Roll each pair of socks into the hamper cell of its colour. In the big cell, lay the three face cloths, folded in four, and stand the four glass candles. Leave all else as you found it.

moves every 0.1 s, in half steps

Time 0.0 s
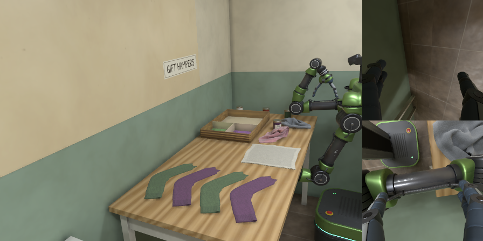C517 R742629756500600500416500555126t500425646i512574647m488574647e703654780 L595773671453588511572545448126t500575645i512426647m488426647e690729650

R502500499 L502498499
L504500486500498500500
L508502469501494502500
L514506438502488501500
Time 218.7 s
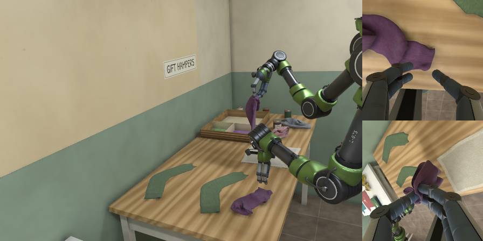C517 R587589619462589474573546551000t500486642i512500644m488499646e645598576 L574661535500600500551500586035t500526646i512475647m488475647e603619443

hold
hold
hold
hold
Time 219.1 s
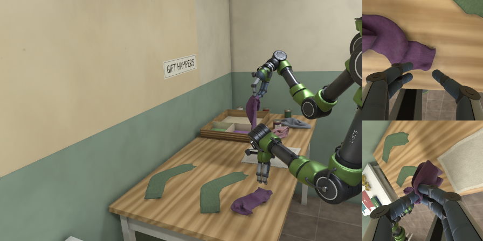C517 R587589618462589474573546551000t500486642i512500644m488499646e646598576 L574661535500600500551500586035t500526646i512475647m488475647e603619443

hold
hold
hold
hold
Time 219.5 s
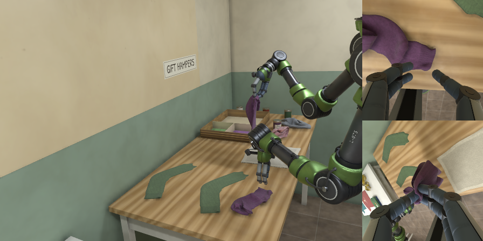C517 R587589618462589474573546551000t500486642i512500644m488499646e646598576 L574661535500600500551500586035t500526646i512475647m488475647e603619443

L499506498
L497512497
L497524497500502500500
L496530495500504500500
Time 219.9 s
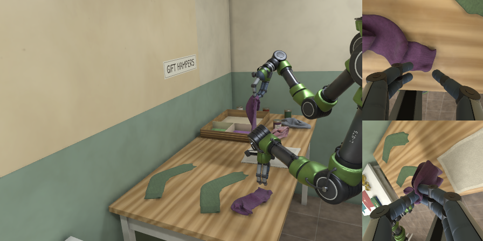C517 R587589618462589474573546551000t500486642i512500644m488499646e646598576 L573663535500600500551500586035t500526646i512475647m488475647e603619443

L496536495
L495538495500504500500
L495540497
L495540497500504500500
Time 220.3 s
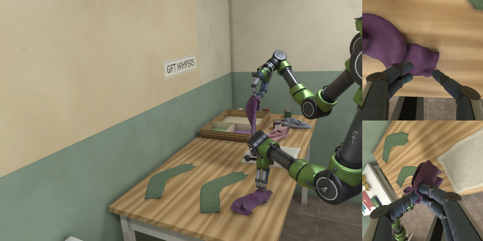C517 R587589618462589474573546551000t500486642i512500644m488499646e646598576 L572669534500600500553500585035t500526646i512475647m488475647e603619443

L497540497
L499540496
L499534496
L499528498
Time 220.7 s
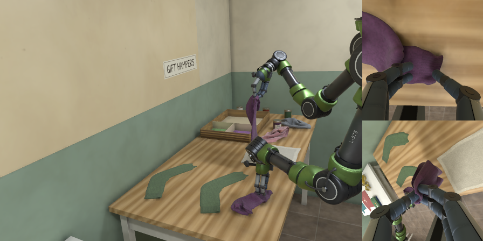C517 R587589618462589474573546551000t500486642i512500644m488499646e646598576 L572676534500600499554500584035t500526646i512475647m488475647e602619443

hold
L501508498
hold
hold
